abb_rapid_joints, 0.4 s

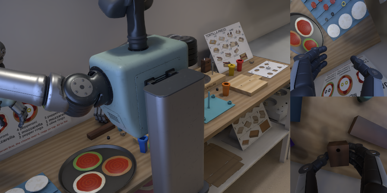R joints 85 15 -120 60 -59 11 23, 624 -163 31, -1 1 -100, -44 90 1, 44, tips 0 -31 145, 23 31 146, 0 31 147, -23 31 147. L joints 133 57 -129 112 -80 20 9, 477 351 309, 0 -1 -100, 65 76 -1, 62, tips 0 41 144, 23 -39 146, 0 -39 147, -23 -39 147. Torso joints 868. Base. Camera -709 613 949, 69 -56 -47, -66 -75 -8
T_ROB_R: MoveAbsJ [84.9,15.4,-120.4,60.3,-59.4,11.2,22.8], vmax, fine, tool0;
T_ROB_R: g_MoveTo 44.0;
T_ROB_R: Set_thumb [0.0,-31.0,144.6];
T_ROB_R: Set_index [23.0,30.6,146.2];
T_ROB_R: Set_middle [0.0,30.6,146.5];
T_ROB_R: Set_ring [-23.0,30.7,146.7];
T_ROB_L: MoveAbsJ [133.0,57.3,-129.0,112.3,-80.0,19.8,8.9], vmax, fine, tool0;
T_ROB_L: g_MoveTo 62.0;
T_ROB_L: Set_thumb [0.0,40.9,144.5];
T_ROB_L: Set_index [23.0,-38.7,146.3];
T_ROB_L: Set_middle [0.0,-38.8,146.6];
T_ROB_L: Set_ring [-23.0,-38.6,146.7];
Set_torso [867.9];
Set_base [0.0,0.0,0.0];

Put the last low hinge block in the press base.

T_ROB_R: MoveAbsJ [86.0,16.1,-119.8,61.9,-60.3,11.0,23.2], vmax, fine, tool0;
T_ROB_R: g_MoveTo 29.3;
T_ROB_R: Set_thumb [0.0,-3.9,135.6];
T_ROB_R: Set_index [23.0,15.6,143.2];
T_ROB_R: Set_middle [0.0,16.1,143.0];
T_ROB_R: Set_ring [-23.0,14.7,142.7];
T_ROB_L: g_MoveTo 63.3;
T_ROB_L: Set_thumb [0.0,41.2,144.5];
T_ROB_L: Set_index [23.0,-38.5,146.4];
T_ROB_L: Set_middle [0.0,-38.7,146.6];
T_ROB_L: Set_ring [-23.0,-39.0,146.7];
Set_base [0.1,0.0,0.0];
